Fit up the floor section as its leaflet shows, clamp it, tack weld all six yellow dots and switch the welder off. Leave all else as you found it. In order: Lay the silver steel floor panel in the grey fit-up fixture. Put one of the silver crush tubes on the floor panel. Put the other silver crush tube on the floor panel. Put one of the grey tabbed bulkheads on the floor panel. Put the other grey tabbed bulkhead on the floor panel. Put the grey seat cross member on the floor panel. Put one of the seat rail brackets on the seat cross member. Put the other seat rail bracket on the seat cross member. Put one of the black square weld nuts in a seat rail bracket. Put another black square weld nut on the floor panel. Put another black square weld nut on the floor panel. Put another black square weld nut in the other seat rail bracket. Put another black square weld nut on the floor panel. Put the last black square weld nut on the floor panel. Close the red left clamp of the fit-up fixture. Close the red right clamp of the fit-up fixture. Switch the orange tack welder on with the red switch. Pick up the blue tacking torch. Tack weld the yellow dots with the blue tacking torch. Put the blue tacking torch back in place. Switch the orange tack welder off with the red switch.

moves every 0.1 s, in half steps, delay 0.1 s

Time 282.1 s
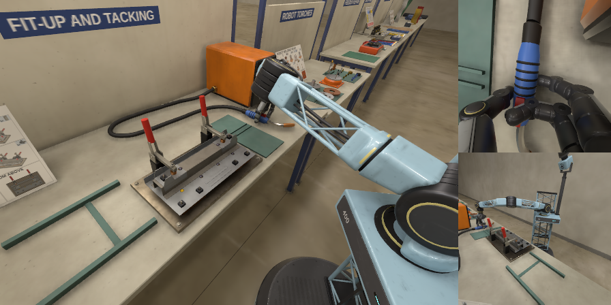C540 R555654519481598494555516582013t500440677i530515673m500476621r470509671e539562414

Rt500492499i500509501m500498498r500513504
Rt500499500m500497497r500514505
Rt500504501r500514505
Rt500504501r500514505
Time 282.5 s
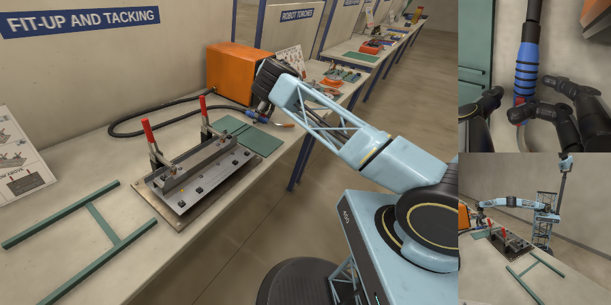C540 R555654519481598494555516582023t500429676i530523674m500475620r470513671e539562414

Rr500514505
hold
Rr500514504
hold
Rr500514504
R500504500r500514504
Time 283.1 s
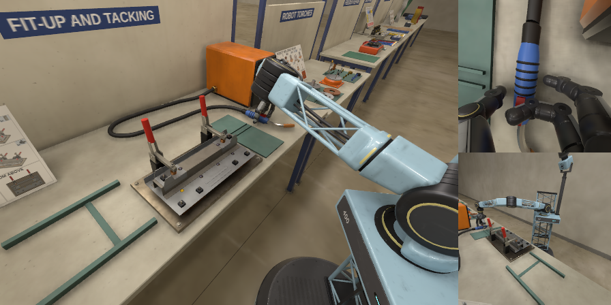C540 R554654519482598494555516582019t500432677i530524674m500475619r470517671e539562414

R500494500r500514504
R500480500501500502500
R501462502
R498446501t500501500i500500501r500501503e499476494
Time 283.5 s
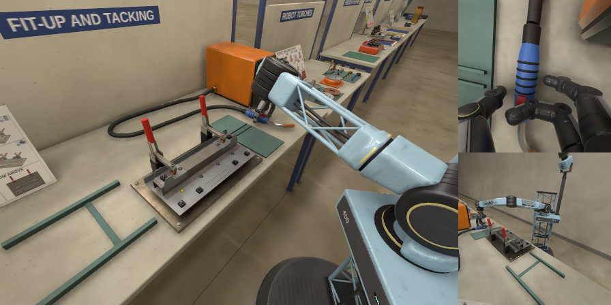C540 R555651519481598494555516582019t500432677i530524674m500475619r470529674e539559414

R498448501t500502500i500500502r500495502
R499464498i500500503r500494502
R500482500t500502499
Rt500502499r500498501
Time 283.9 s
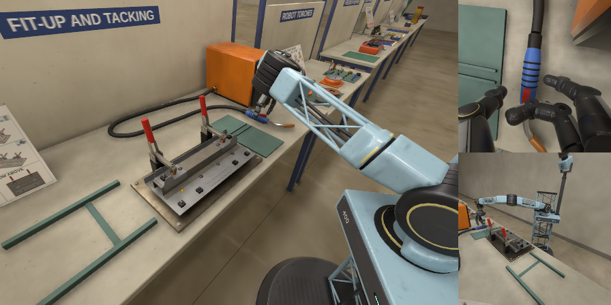C540 R555642519481598494555516582018t500433677i530525677m500475619r470526677e539556413

hold
hold
hold
R503502501504504489500
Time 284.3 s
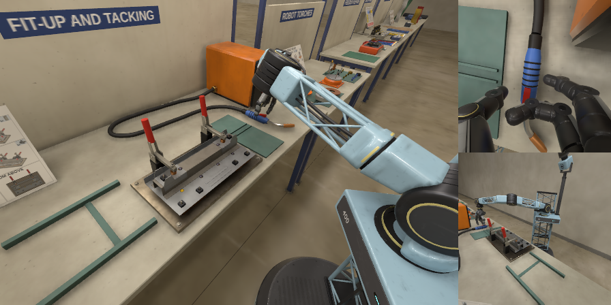C540 R554642519481598494555516582016t500435676i530524678m500475619r470525678e539556413

R503508501505508478500
R500510500507510473500
R500514500506510473500
R503524501505506482500e472536486
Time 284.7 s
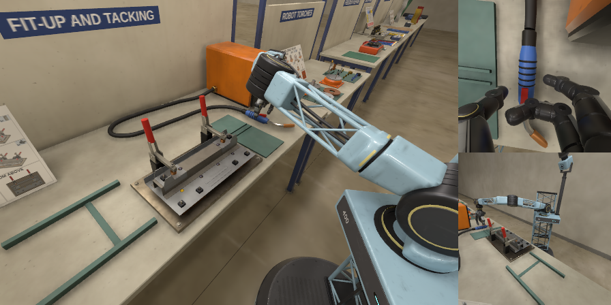C540 R555644520496600499562503579016t500435676i530524678m500475619r470525678e532560409

R500536500
R500538500501500497500
R500530500
R499520498
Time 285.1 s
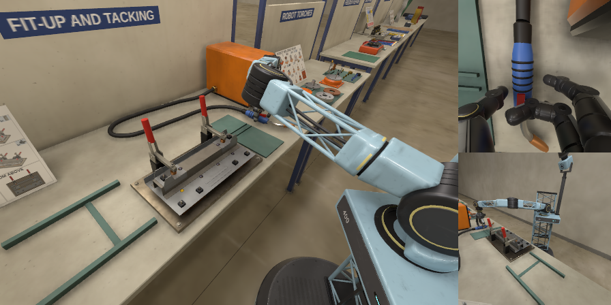C540 R556651520500600500563500578016t500435676i530524678m500475619r470525678e531565408

R499514498
hold
hold
hold
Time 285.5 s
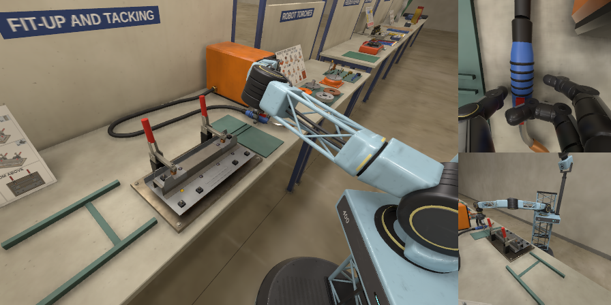C540 R555653520500600500563500578016t500435676i530524678m500475619r470525678e531565408

Rt500525500i500487496r500488497
Rt500523501i500486495r500486495
Rt500522501i500486495r500486495
Rt500520499i500486494r500486494
Rt500521498i500487494r500487494
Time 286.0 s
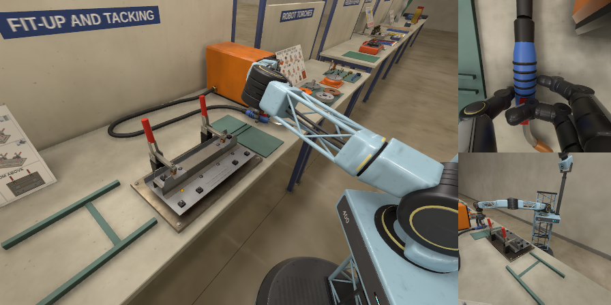C540 R555652520500600500562500578000t500455677i530511673m500475619r470511673e530565408

Rt500523496i500487493m500500499r500487493
Rr500487493
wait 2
R498482496499502498500
R495462489497504497500
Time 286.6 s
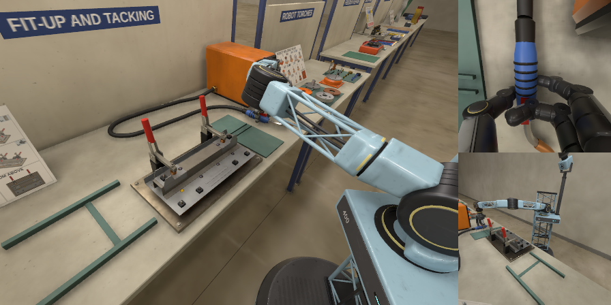C540 R555653520500600500563500578000t500456678i530510673m500475618r470510672e531565408

R484434474495506494500m500500501e482472480
R472416458494506492500e467470466
R455414439494504492500m500500502e453460449
R446420423492502493500i500486493e445458437
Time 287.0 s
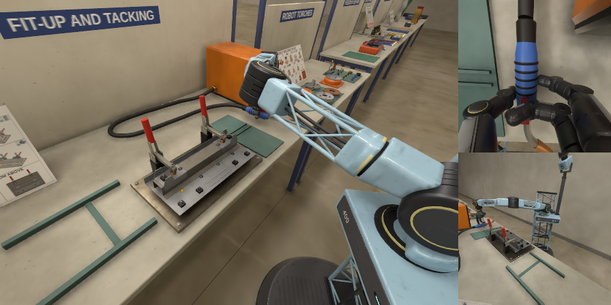C540 R552640514505600496565500576000t500457678i530511673m500475619r470510672e524559402

R440424415
R439424413
R442422414498498505500e453440418
R443420416500498511500e458438416
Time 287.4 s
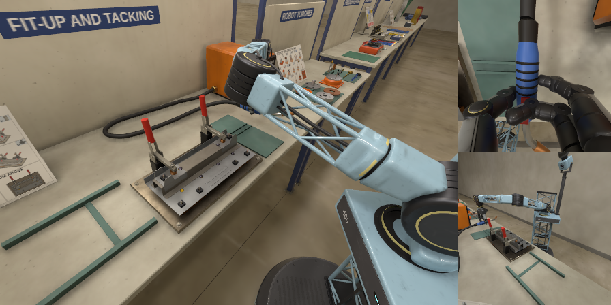C540 R541626497507600494566500575000t500457678i530512673m500475620r470509672e513549386

R444420418505498520500
R445418415507498525500
R446418414509496531500e485406402
R445420415512494536500e493406400
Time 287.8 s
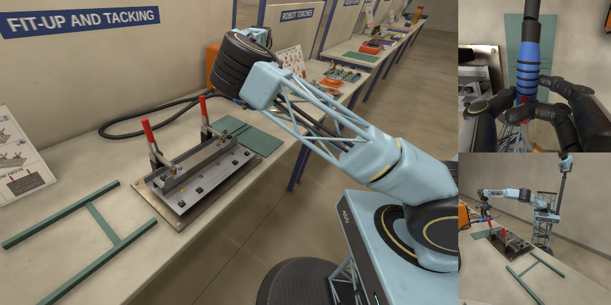C540 R530611481494600498566505575000t500457678i530513673m500475619r470508671e507533367

R443424416514490542500e505400399
R442428414517488547500e519394400
R441440412517486547500e527400403
R438450411516486545500e528412406
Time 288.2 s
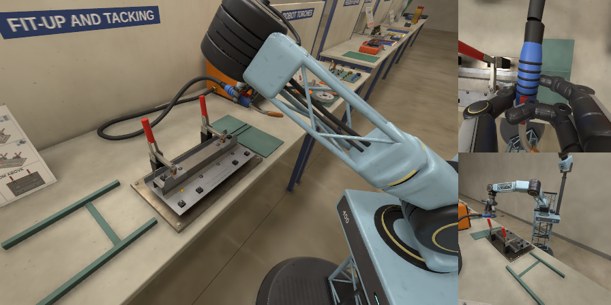C540 R517597464466594509560514578000t500456678i530513674m500475620r470507670e509513345

R438462411513486540500e524430411
R439474413510488533500e521444414
R439486413507490525500e514458415
R439492413505492520500
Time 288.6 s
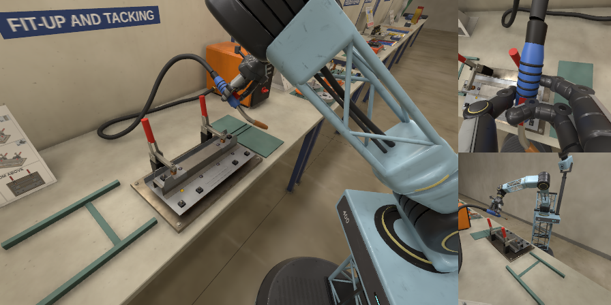C540 R504590446443581515551520584000t500456678i530513673m500475620r470506670e513502327

R442494414506492517500
R442494414506494517500e511478412
R442494414506494517500
R439496413505494515500
